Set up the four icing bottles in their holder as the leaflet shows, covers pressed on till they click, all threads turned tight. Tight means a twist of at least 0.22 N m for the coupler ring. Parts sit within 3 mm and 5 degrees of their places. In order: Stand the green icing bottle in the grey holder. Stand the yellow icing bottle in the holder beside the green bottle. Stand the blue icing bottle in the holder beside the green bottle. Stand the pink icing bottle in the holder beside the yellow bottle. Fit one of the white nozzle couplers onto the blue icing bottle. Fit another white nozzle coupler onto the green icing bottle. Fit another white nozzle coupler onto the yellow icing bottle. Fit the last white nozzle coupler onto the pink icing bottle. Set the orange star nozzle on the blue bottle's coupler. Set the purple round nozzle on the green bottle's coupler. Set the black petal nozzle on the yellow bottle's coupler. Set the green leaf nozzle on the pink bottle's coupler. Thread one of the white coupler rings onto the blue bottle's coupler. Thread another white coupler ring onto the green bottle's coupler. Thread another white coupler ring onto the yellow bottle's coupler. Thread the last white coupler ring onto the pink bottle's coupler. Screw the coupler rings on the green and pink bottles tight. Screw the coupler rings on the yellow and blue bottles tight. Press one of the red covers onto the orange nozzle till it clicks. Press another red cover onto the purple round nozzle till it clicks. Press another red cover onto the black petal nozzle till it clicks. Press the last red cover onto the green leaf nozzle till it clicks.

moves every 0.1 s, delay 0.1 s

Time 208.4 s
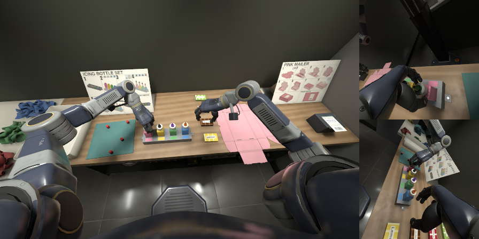C555 R528622344500600500403500526049t515515624i524578625m506578625r490541566l478539560e604594286 L451644344500600500431500572041t515481624i523425625m507424626r490460566l478461560e400577301

R473502500500482501500 L500500498500459500500e474509471
R472502500500482500500 L499499498500450500500
R472502500500481500500 L499499498500449500500e471509459
R473503501500481500500 L500499499501449499500
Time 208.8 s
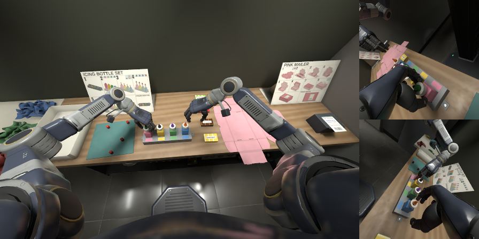C554 R516623345500600500400500497049t515515624i524578625m506578625r490541566l478539560e597592298 L451645344499600499401499511042t515481624i523425625m507424626r490460566l478461560e387582286

R474504502500482500500e478491526 L501499499501450499500e479501463
R476504501500484500500 L501499499500454500500
R479504500501486500500 L500500498500459500500e490498479
R481504501501486501500 L501500498500461500500e499519477
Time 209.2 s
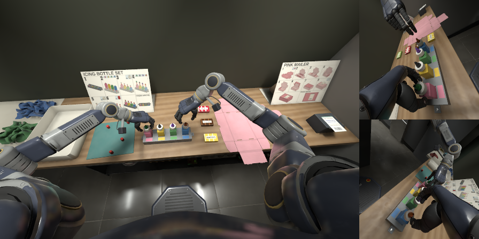C554 R506625346500600500403500474049t515515624i524578625m506578625r490541566l478539560e589589307 L450645345499600499413499450042t515481624i523425625m507424626r490460566l478461560e381581275

R481505501500486501500 L502499498500461500500e508534478
R480506500500486500500 L501499499500460500500
R479507500500484500500 L500500500500457500500
R477510501500483500500 L500500500500452501500
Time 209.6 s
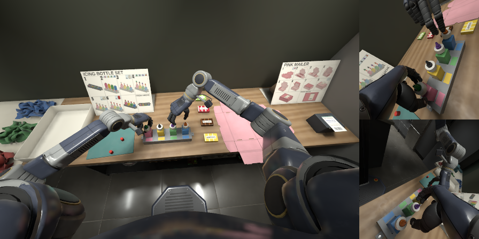C554 R497628346500600500411500453049t515515624i524578625m506578625r490541566l478539560e580587314 L451645344501600499457500410042t515481624i523425625m507424626r490460566l478461560e383592265

R479514501500482500500 L500499500500449501500
R484518500500482500500 L500499500500450501500
R491521500501482500500 L500500498500466501500
R497523500501482500500e476497506 L500501497500486502500
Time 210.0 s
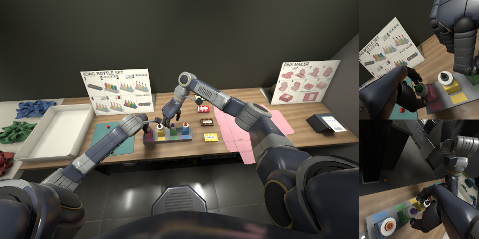C554 R489635347500600499428500431049t515515624i524578625m506578625r490541566l478539560e565586319 L451644345502600501527500404042t515481624i523425625m507424626r490460566l478461560e398609266

R500519499500484500500e480497504 L500501498
R500513498500487501500e484498503
R500509498500492500500
R501505499
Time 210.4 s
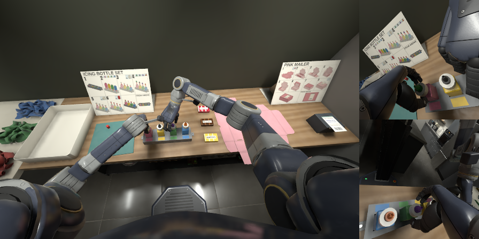C554 R488643347500600499445499417049t515515624i524578625m506578625r490541566l478539560e557585321 L451644345500600501533501406042t515481624i523425625m507424626r490460566l478461560e401611268

R502502499
hold
hold
hold
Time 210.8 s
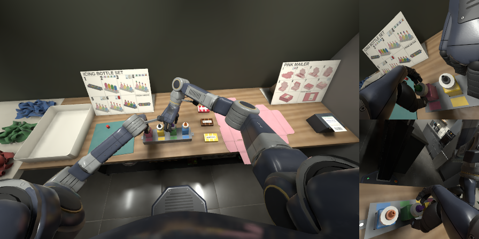C554 R488644347500600500446500416049t515515624i524578625m506578625r490541566l478539560e556585321 L451644344500600500533500405042t515481624i523425625m507424626r490460566l478461560e401611268

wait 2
L501500499
L502500499
hold
L501499499
hold
Rt500503500i500498500m500497500 Lt500498500i500502500m500503499
R501500499501501501500t500512500i500489500m500489500 L501498499500501500500t500496500i500510500m500506499
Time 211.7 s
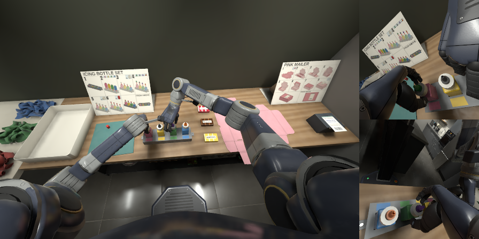C554 R488644347500600500446500416048t515515624i524578625m506578625r490541566l478539560e556585321 L451645345500600500533500405041t515481624i523425625m507425626r490460566l478461560e402611268

R501500500501502501500t500513500i500488500m500488500 L501496499t500496500i500507500m500505500
R501499500500502500500i500490500m500495500 L501497499500502500500t499496500m500504500
R500499499500503500500t500497500m500499500 L501499499500504500500t499501500m500504500
R500500499501519500500t501509498i499496499m500494498l501500499 L501499499500519500500t500498500i500502500m500501500e484488494
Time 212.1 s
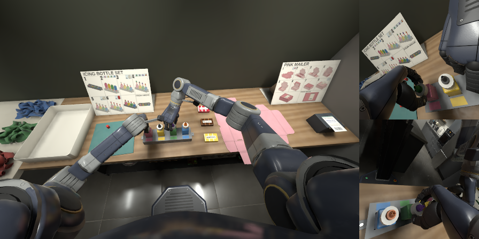C554 R488644347500600500443500417030t515524625i524569626m506569626r490541566l478539560e557586321 L451644345500600500530500405032t515478624i524431625m507431625r490460566l478461560e401611268

R501500499501539500500t502523493i498491497m500488495r500500497l501500497 L501499499499538500500t501484497i499509498m499506498r500500498l500500498
R502500499500548500500t503526492i498491497m499488495 L501499498499548500500t503471491i498515496m499512495r500500497l501500497
R501499498500550500500t502521494m499489496r500500497l501500497e539519476 L501500498500551499500t503468488i498517495m499515494e464458498
R500499499500547501500t503521494i499490497m500488496r500500497l501501498 L500500499500547499500t502472490i498516495m500513495r500500497l501499497
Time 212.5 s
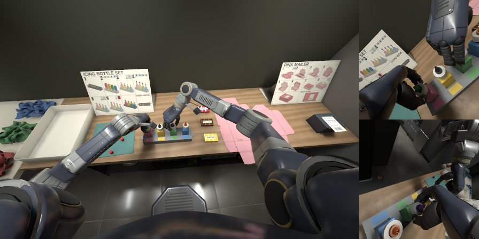C554 R489644348501600501408501462027t515526624i524568625m506567625r490541563l479539557e574594312 L452644344499600499473499404027t516474624i523433625m506433624r490460564l479461558e386597265

R500499499500542501500t503523493i499488497m500487496l501501498 L499499499500542499500i498518495m500515495r500500497
R500499499500536501500t503525492r500500497l500500498 L500499499500537499500t501476492i498516495m500513495l501500498
R500498499500526501500l500500498e509505491 L500499500501526499500t500478493i498515496m500512496r500500497l500500498
R500499498500517500500t503523493i498490497m500488495r500501497l500500498 L501499500501517499500t500480494i498512497m500509497l500500498
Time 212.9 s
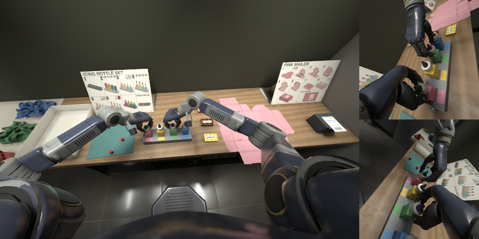C554 R488644347500600500402500520027t514525624i524567625m506567626r490541560l479540554e581599305 L451644344499600499424499436026t516474624i524433625m505433625r490460561l479460555e381586270

R500499498500514499500t504521494m500489496l500501498 L500499499500514500500t500483495i499511497r500499497l500500498
R500499499500513500500t504520495i498491498r500501498 L500499499500514500500t499485496m501508497l500499498
R501499499500513500500t503519495i498492498m500490496r500501498l500501499 L501499499500513500500t499486496i499510497
R501499499500514500500t503518495l500501499 L501499499500513500500m500507498r499499499
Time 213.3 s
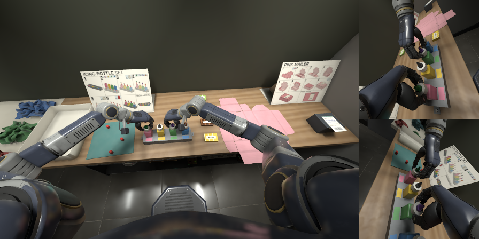C554 R488644348500600500409500541027t515525624i524567625m506567626r490542557l479541552e582601303 L451644345500600500411500454027t515475624i524434625m506433625r490459558l479460552e382586273

R500499498500514500500t503517496m500491497r500501499 L501499498500514500500t500484496l500499499e504497511
R500499498500524500500i499493498 L500499499500524500500t501482495i498510497m500508497r500499499
R500499498500538500500t502516496 L500499499500538500500t501481495m500509497r500499499
R500499499500546500500r499501499e474520493 L500499499500547500500e521493540
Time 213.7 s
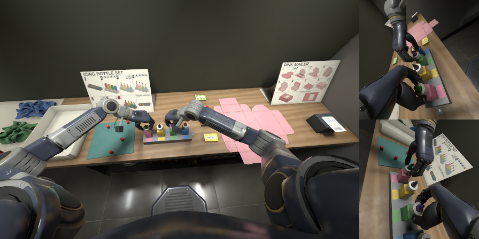C554 R488644347500600500427500568028t515525624i524567625m506567626r490542556l478542551e578607299 L451644345500600500401500484027t515475624i524434625m506433625r490458557l478459551e386585281

R500499500500550499500m500492497 L500499499500550500500r500498499
R501499500501551499500e460510505 L500499499500550500500i498511497e530486545
R501500498501551499500 L501499499500550501500
R500499498501538499500 L501499499500537501500
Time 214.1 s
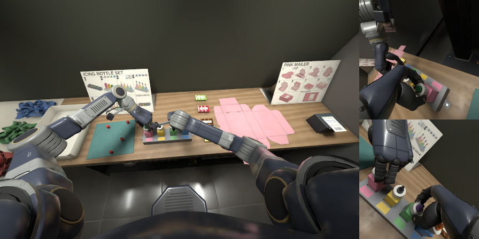C555 R489644348500600499484501599028t515525624i524567625m506567626r490543556l478542551e566612298 L451644344500600500412501548027t515475624i524434625m506433625r490457556l478458551e395581294

R500499498501517499500 L501499499500516500500
hold
R501499498500500500500t504517496m499491497
hold
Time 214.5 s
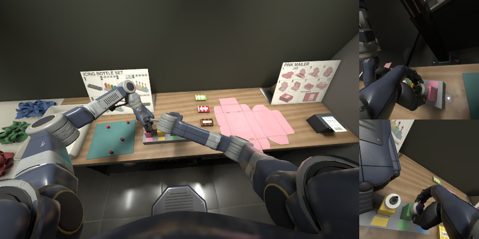C555 R489644347501600500518500598028t515525624i524567625m506567626r490543556l478542551e557613300 L451644344500600500433501574027t515475624i524434625m506433625r490457556l478458551e401579301

Rt503516496 Lt501482495i499510497m500508497
R501499499500499500500t501508498i499496499m500496498 Lt500491498i499505499m500504499
R500499499500498500500t499500500i500499500m501500500 L500499499500499501500t500501500i499500500m500499500
R500499499500485500500t499498500i500501500m501502500e514498500 L500499499500485501500t500502500i500498500m500498500e490501492
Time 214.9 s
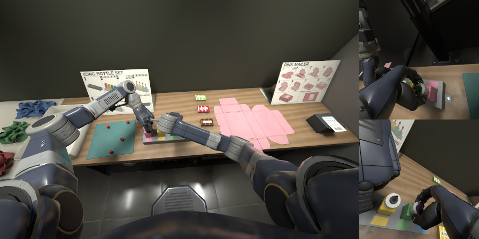C555 R489644347500600500517500599028t515524624i524568625m506568626r490543556l478542551e558613300 L451644344500600500433500574028t515476624i524434626m506433625r490457556l478458551e401579302

R501499499500465500500t499497500i500503500m500503500 L500499499501465500500t500503500i500497500m500497500
R501499499500453500500t500497500i500504500m500504500e540495493 L501499498501453500500t500503500i500496500m500497500e470513463
R501499498500449500500t500495500i500506500m500506500r500498502l500499502 L501499498500449500500t500505500i500493500m500495500r500502502l500501501
R501500499500449500500t500497500r500499504l501498503e536481504 L500500499500450500500t500502500i500495500r500501504l500501503e475510459
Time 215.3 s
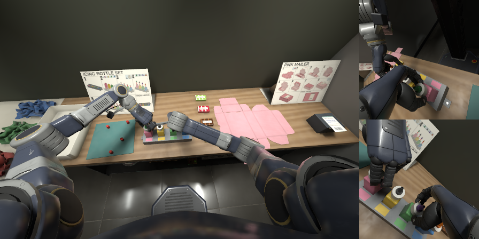C554 R488644347501600500463500593036t515521625i524571625m506572626r490543556l478542551e573610298 L451644345499600500404499528035t514479624i524429626m506429625r490457556l478458551e390584287

R501500499499450501500r501497504l501498505 L501499499501451500500r500502507l501503504
R502500500499452501500r500499505 L501499499500453499500l501501505e483502466
R501499500500455501500r500500504 L501500498500455499500r500500504e492513469
R501499500500456501500r500500504l500500502 L501500498500456500500r500500502l500500503e504530470
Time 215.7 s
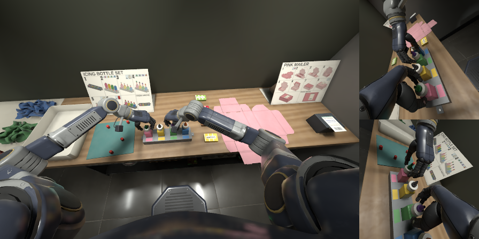C554 R489645347502600500410501543042t515518624i524575625m506575626r490540562l479539556e582599305 L451644345499600499410499456041t514481624i524425626m506425625r490459563l479461556e382587271

R500498499499456501500r500500502 L501499499500456500500r500500502
R500498499499457501500r500500502l500500502 L501499500500457500500l500500502e514528484
R500499499499455501500r500500502 L501500499500455501500r500501501
R500499500500451500500m500499500l500500502 L500499499500451501500r500501501
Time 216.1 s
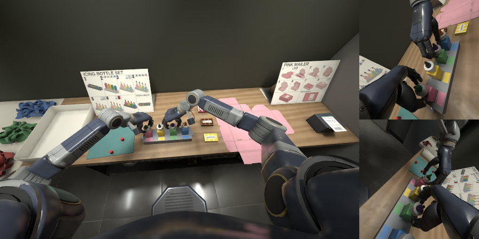C554 R489644347501600500401501487042t515518624i524575625m506575626r490540564l478539558e578593311 L452644345501600499448500414041t514481624i524425626m506425625r490459565l479461558e386597264

R500499499500449500500 L500499500500449501500
R500499499500450501500 L500500499500450501500
R500499499500467501500 L500501498500466501500
R500499499500487500500 L500501498500486501500
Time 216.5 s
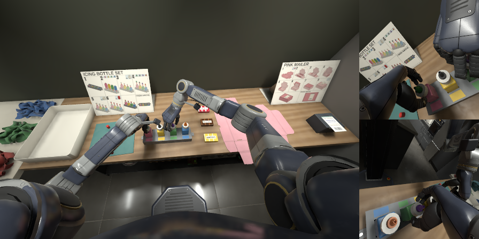C555 R488644347499600500442499419042t515518624i524575625m506575626r490540566l478539560e557586321 L452644345502600500527500404041t514481624i524425626m506425625r490460566l478461559e404614266

hold
hold
hold
hold
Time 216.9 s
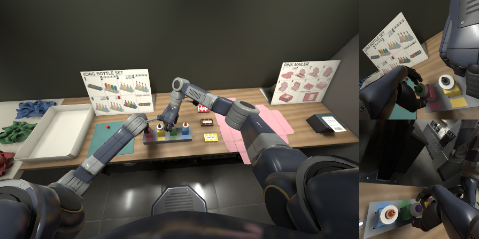C554 R488644347499600500446500416042t515518624i524575625m506574626r490540566l478539560e555585321 L451644345501600501533500406041t514481624i524425626m506425625r490460566l478461559e405615266

R501500499
R502501499
hold
R501500499
hold
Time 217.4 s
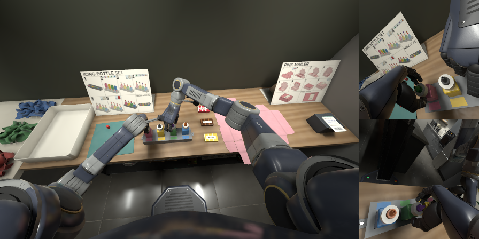C554 R489645348500600500446500416042t515518624i524575625m506574626r490540566l478539560e556585321 L451644345501600500533500405041t514481624i524425626m506425625r490460566l478461559e405615266

hold
R500498499500501500500t500505500i500495500m500494500 L501500499500501501500t501495500i500506500m500505500
R500498498500502500500 L501500498500502501500e496497503
R500498498500503500500t500505500i500495500m500494500 L500500498500502500500i500506500m500505500
R501499499500506500500t500505500i500495500m500495500e506499500 L500499499500506500500t500497500i500505500m500505500
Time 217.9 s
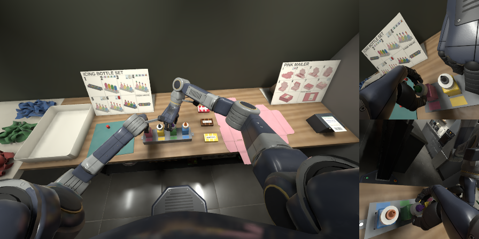C554 R488644347500600500444500417032t515522625i524570625m506569626r490540566l478539560e556586321 L451644344500600500531500405031t515477624i524431626m506430625r490460566l478461559e404614267

R501500499501522500500t501505499i499498500m500497499 L501499499500523500500t499500500i500501500
R501500499501541499500t502518495i499492498m500491496r500500498l501500498 L501500499500541500500t500489498i499506498m500504498r500500499l500500499e468477487
R501499498500549500500t503529490i498487496m499486494r500500497 L501500498500549500500t502478494i498511497m500508496r500500497l501500497
R501499499500550501500i498486496l501500497e540517477 L501500498499550500500t503469489i498515495m500513494
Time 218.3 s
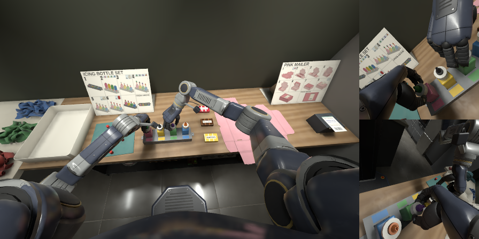C554 R489644348501600500410501456027t514526624i524568625m506567625r490540564l479539558e571591315 L452644345499600500478499402028t516475624i524433625m506432625r490460564l479461558e392605263

R501499499500547501500i498486496m500485494r500500497 L500499498500547499500t502472490r500500497
R501499499500544500500t504525492r500500497l501500497 L500499499500544499500t502472490i498516495m500514495r500500497l500500498
R500499498500542500500t504523493i498487496m500486495r500500497e512518479 L500499499500543499500t502473491l500500498
R500499498500542500500t504522494i498488497m499487496r500500497l500500498e502524478 L500499500500543499500t502475492i498515496m499513496r500500497l500499498
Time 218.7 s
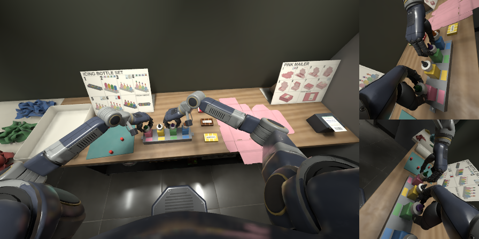C554 R489644347501600500403501523027t514526624i524567625m507567625r490540561l479539555e581598306 L451644344499600500421499438026t516474624i524433625m507433625r491460561l479461555e383589269

R500499499500543500500t504519495i498490498m499490497r500500497l500500498 L501499499500543499500t501478493i498513496m499511496r500500497l501499498
R500499499501546500500t504517496i498491498l500500498 L501499499500545499500t501480494i498512497m499510497l500499498
R500499499501548500500t503516496i498493498m500492497r500501498l500501498 L501499499500548500500t501482495i498510497m500508497r499499498l500499498
R500499499500550500500t503514496m500493497 L500499499500550500500t500483496
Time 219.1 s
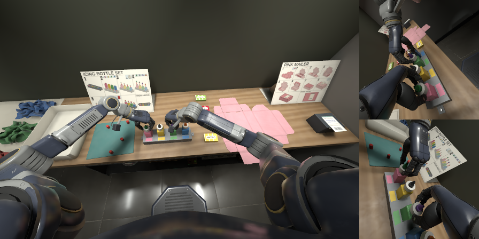C554 R488644348500600500440500580027t515525624i524567625m506566626r490540558l479540553e576609298 L451644345499600500400499502027t516474624i524433625m505433625r490460558l479459552e388587282

R501500499500551499500t502513497i499494498r500501499l500501499e462514501 L500499499500550500500t500484496i498510498l500499499e527487545
R501500499500551499500r499501499l500501499 L501499499500550500500t500484496i498509498m500507498r500499499l500499499
R501500499500546499500t503516496i499492498m500492497 L501499499500546500500e531485538
R501500498500528499500t503518495i499491498r500501499l500501499 L501499499500527500500r500499499
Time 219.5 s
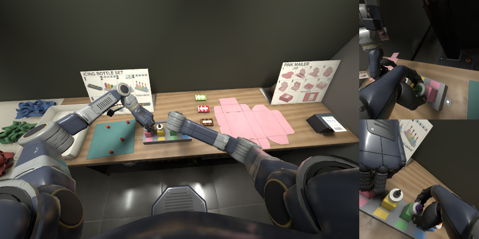C555 R488644348499600500502500600028t515525624i524567625m506566625r490541557l478541551e564613298 L451644344500600500423500564027t516475624i524433626m506433625r490459557l478458551e397583296

Rt503519495m500491497r500501499
R501499498r500502499
R501499498500500499500
Rt502516496i498492498m500492497 Lt500486497i499508498m501506498r500499500
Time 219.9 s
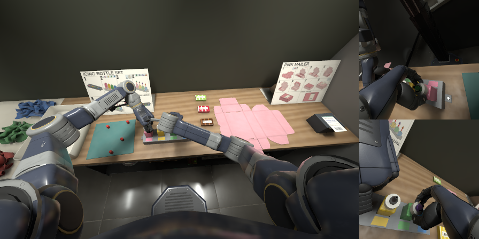C554 R489644347500600500518500598027t515525624i524567625m506566625r490543556l478542551e557613300 L451644344500600500433500574027t515475624i523433626m506433625r490458556l478458551e401580301

Rt501507499i499496499m500496499r500499500 Lt500494499i500504499m500503499
R501499499500498500500t500499500i500501500m500501500 L500499499500498500500t500501500i500499500m500499500r500501500
R500499499500483500500t500498500i500502500m500502500e516498499 L500499499500483500500t500501500i500498500m499498500r500501500
R500500499500463500500t500498500i500503500m500503500 L501499499500463500500t500503500i499497500m500497500
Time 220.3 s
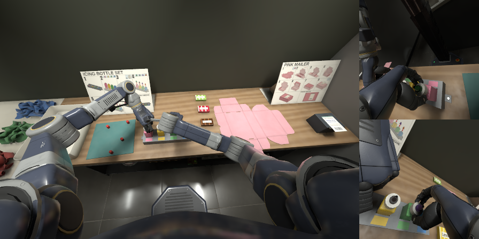C555 R488644347500600500507500600031t515523624i524569626m506568626r490542556l478542551e560613299 L451644344500600500425500567031t515477624i524431626m505431625r490459556l478458551e399581299

R501500498500452500500t500497500i500504500m500504500e541495493 L501499498501452500500t500504500i500496500m500496500e471514462
R501499498500449500500t500495500i500505500m500507500r500500503l500499501 L500499498501450500500t500505500i500493500m500495500r500501502l500501501
R501499499500449500500t500497500m500505500r500499504l501498505 L500500499500450500500t500503500i500495500m500496500r500501506l501502505e477511459
R501499499500450501500r500498507l500499504 L501500499500451500500i500498500m501498500r500501505l500501503
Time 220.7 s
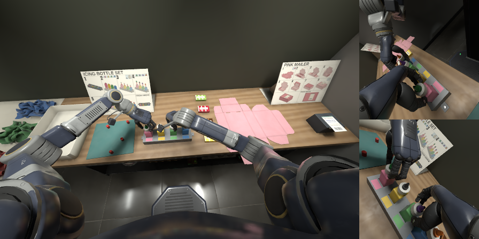C554 R488644347502600500437501577041t515518624i524574625m506574626r490542558l478541552e576608299 L451644345499600500400499498041t515481624i524425626m505426625r490460559l478459553e387587281

R502500500499453501500l500500504 L501499499500453500500l501501505
R502500500499456501500r500500504l500499504 L501499499500456500500r500500502l500501504e493511471
R501499500500457501500r500500502l501499504 L501500498500458500500r500500502e501518474
R500498500500457501500r500500502l501499503 L501500498500458500500r500500502
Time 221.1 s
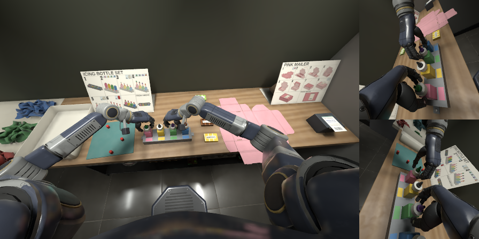C554 R489645347501600501402501519042t515518624i524574625m506575626r490540564l478539558e581598306 L451645344499600500424499435041t515482624i524425626m506425625r490460563l478461558e384592267

R500498499499458501500r500500502 L501499499500457500500r500500502l501500501
R500499499499455501500 L501499499500454500500r500500502
R501499499500451500500 L500500500500451501500r500500502
R500499499500449500500 L500500500500449501500
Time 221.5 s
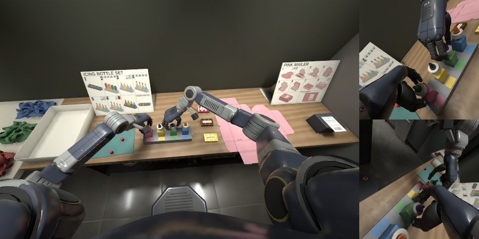C554 R489644348501600500412501452042t515518624i524574625m506575626r490540566l479539559e570591315 L452644345500600499483499401041t515482624i524425626m506425625r490460565l479461559e393606263

R500499499500451500500 L500500499500450501500
R500499499500467501500e466483514 L499500498500466501500
R500499499500487500500 L500501498500486501500
L500500498
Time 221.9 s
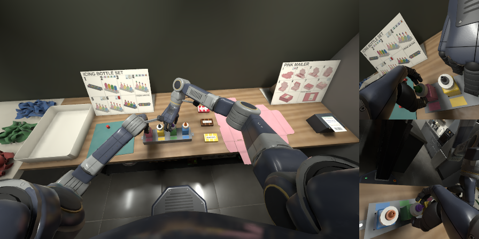C555 R488644347500600500446500416042t515518624i524574625m506575626r490540566l479539559e556585321 L451644345501600501533500406041t515482624i524425626m506425625r490460566l479461559e405615266

hold
Rt500503500i500497500m500497500 Lt500497500i500504500m500503500
R502500499500501500500t500505500i500495500m500494500 L501501499499501501500t500495500i500507500m500505500
R502501499500502500500t500505500i500495500 L500501499499502501500t500495500m500505500
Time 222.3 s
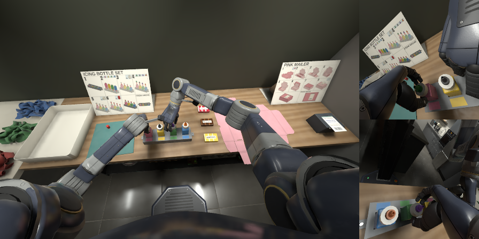C554 R489644347500600500445500416037t515521624i524572625m506572626r490540566l479539559e556585322 L451644345500600500533500406036t515479624i524429626m506428625r490460566l479461559e405615267

R502500499500502500500t500505500i500495500m500494500 L500500499500503501500t500495500i500506500m500505500
R501499499500504500500t500504500i500495500m500495500 L501499498500504501500t500496500i500502500m500505500
R501500499501519500500t500502500i499498500m500497499 L501500498500519500500t500497499i500504499m500502499e484490494
R501500499501538500500t501516496i499493498m500492497r500500498l500500499 L501500499500538500500t501484496i499510497m500506497r500499498l500500499
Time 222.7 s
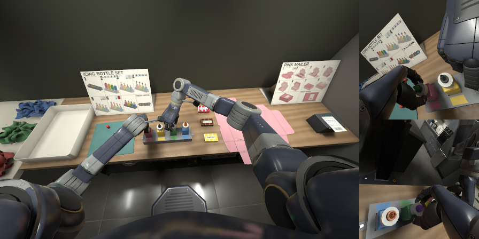C555 R489644347500600500434501425030t514523625i524568626m506568626r490540566l479539559e560587320 L451644345499600499519500402030t515477625i524432626m506432626r490460566l479461559e402613265

R501500499500548500500t503527491i498488496m500487494r500500497l500500497e544520478 L500500498500548500500t502473491i498515495m499511495r500500497l500500497
R501500499500551501500t504525492l501500497 L501500498500551500500
R501499499501548501500i498488497m499487495r500500497 L501500498499549499500m500512496r500500497l501500497
R501499499500545500500t503522494r500500497l501501497e525511480 L500499498499545499500m500511496r500500497
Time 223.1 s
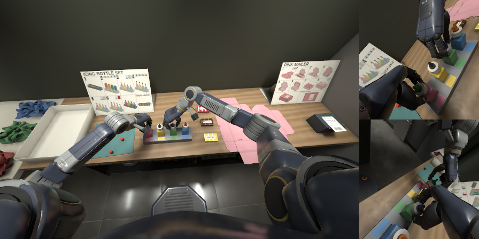C554 R489644348501600501401501489027t515526624i524567625m506568625r490540563l479539557e578595310 L451645344498600499448499415026t515474624i524433625m506433624r490460563l479461556e386597265

R501500499500543500500t503521494i498489497m499488496 L500499499500543499500t502477493i498514496l501499498
R501500499500542500500t503519494i498490497m500489496r500500497l500500498 L500499500500542499500t501478493i498513496m500510497r500500497l500500498
R501500499500542500500t503517496i498491498m500490497l500500498 L500499500500543499500t501479494i498513497m500509497l500500498
R501499499500545500500t502516496m500491497r500501497l500500498 L501499499500545499500t501480494i498512497r500499497l500500498
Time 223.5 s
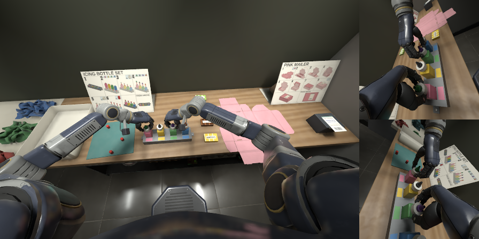C554 R489645347500600500414501551027t515526624i524567625m506567625r490540559l479540554e582601303 L451645345499600500407499464026t515474624i524433625m506433625r491460559l479460554e384588274

R500499499501548500500i499492498l500501498 L501499499500547499500t501481495m500508498l500499498
R500500500501550500500t502515496 L501499499500550500500t501482495i498511497r499499498
R501499500500551499500r499501499l500501499e463516501 L500499499500551500500t501483496m500507498r499499499e525485546
R501499499500551499500i498493498m500492497r499501499l500501499 L500500499500551500500t500484496i499510497l500499499
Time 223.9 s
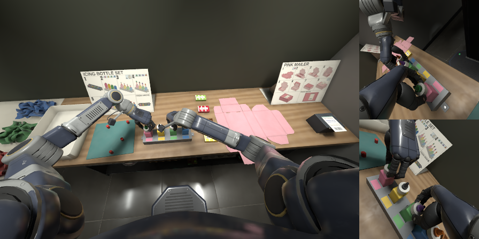C554 R489644347500600499471501596027t515525624i524567625m506567626r490541557l479541552e570611299 L451645344500600501407500537027t515475624i524433626m506433625r490459557l479459552e393584291

R501499499501549499500e456502510 L501499499500548500500r500498499
R501499498500532499500r500501499 L501499499500531500500t500484496
R501499499500512499500t503516496i499492498m500491497 Lt501485496
R501499498r500501499 L500499498501502501500
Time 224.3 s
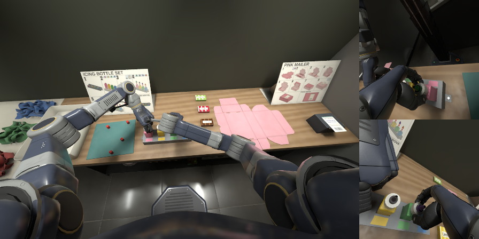C555 R489645347500600499518501598027t515525624i524567625m506567626r490542556l478541551e559612300 L451645344501600500434501575027t515475624i524433625m506433625r490457556l478458551e401581300

Rt502517496
hold
Rt502516496 L501499499t501483496
hold
R500499499
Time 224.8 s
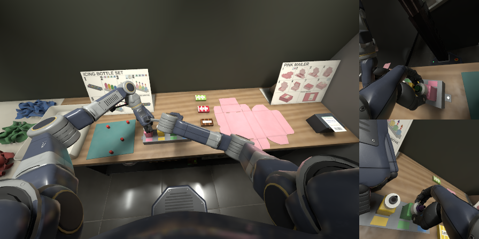C555 R489645347500600500519500598027t515525624i524567625m506567626r490543556l478541551e558612301 L451645344500600501434500575027t515475624i524433625m506433625r490457556l478458551e401581301

hold
R501498499
hold
hold
R501499499500499500500t501512497i499494498m500493498 L501499499500499500500t501487497i498508498m500505498
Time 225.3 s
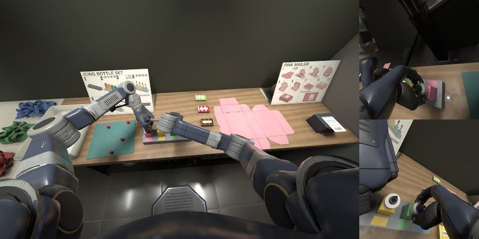C555 R489645347500600499519500598027t515525624i524567625m506567626r490543556l478541551e558612301 L451645344500600501434500575027t515475624i524433625m506433625r490457556l478458551e401581301

R501499499500495500500t501505499i500498499m500497499 L500499499500495500500t500495499i499503499m500502499
R501499499500477500500t500499500i500501500m500501500 L500499499500477500500t500501500i500499500m500499500e485505485
R500499499500458500500t500498500i500502500m500502500e537497494 L501499498500458500500t500502500i500498500m500498500
R500499498500450500500t499497500i500503500m500503500 L501499498500450500500t501503500i500497500m500497500
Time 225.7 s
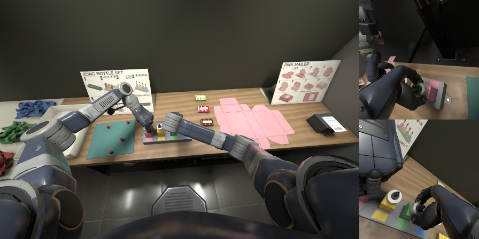C555 R489644347501600499485501599031t516523625i524568625m506569626r490543556l478541551e566611299 L451645344500600501413499549031t514477624i524432626m506431625r490457556l478458551e395583293

R501499498500449501500t499497500i500504500m500504500e540485499 L501499499500449500500t501504500i500496500m500496500e475514458
R501499499500451501500t499495500i500506500m500506500r500499502l501498502 L501499499500451500500t501505500i500494500m500495500r500501502l501502502
R502500500500452501500t500497500r500498506l500498505 L501500499501453500500t500503500r500502506l500502505e483508463
R501500500499454501500t500499500i499502500r500499505l500499504 L501500499501455500500t500501500r500501504l501502505
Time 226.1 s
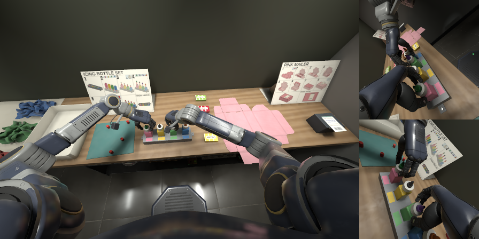C554 R489645347501600500421501562042t515518624i524574625m506575626r490541558l479540553e581603302 L451645345498600501403499476041t515482624i524426626m506426625r490458558l479460553e385588276

R501499500499457501500m500500499r500499503l500499503 L501499498500457499500r500501503l500501503e496516470
R501499499500457501500r500500502l500500502 L501499498500457499500r500500502l500500502
R500498499500457501500r500500502 L501499499500457500500l500500502e508522482
R500498499500457501500r500500502l501500502 L501499499500457501500r500500502
